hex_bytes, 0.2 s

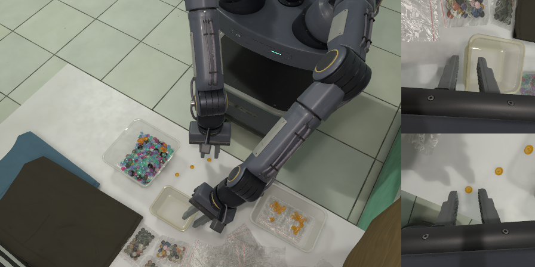R 16 925 482, 0 99 -12, -100 0 6, 29. L -33 934 289, -58 80 -13, -75 -47 46, 26. Camera 968, -1 86 51, 100 1 0

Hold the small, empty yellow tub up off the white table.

800800800800800800BCF800800800800800800CAA
